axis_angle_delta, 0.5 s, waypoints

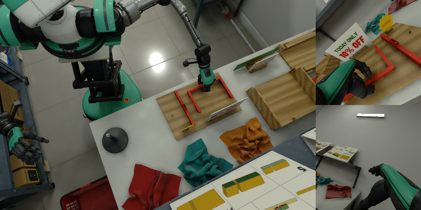R 562 -95 1044, 42 74 -52, 54 26 80, 96, tips 15 -12 123, 21 106 124, 4 106 125, -13 107 122, -28 104 102. L 262 657 839, 1 0 -100, -94 -33 -1, 30, tips 15 -25 125, 24 -71 125, 6 -70 125, -10 -40 66, -21 -39 60. Base. Camera 687 364 1791, -33 3 -94, 9 100 0

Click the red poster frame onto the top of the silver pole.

right position: 0.0 0.0 0.0; thumb: 0.0 0.0 0.0; index: 0.0 0.0 0.0; middle: 0.0 0.0 0.0; ring: 0.0 0.0 0.0
left position: 0.0 0.0 -0.6; rotation: 0.81 -0.48 0.34 0.1; gripper: 1.4; thumb: 0.0 -0.8 0.0; index: 0.0 0.7 0.0; middle: 0.0 1.0 0.0; ring: 0.0 0.0 0.0; little: 0.0 0.0 0.0
base: 0.0 0.0 0.0
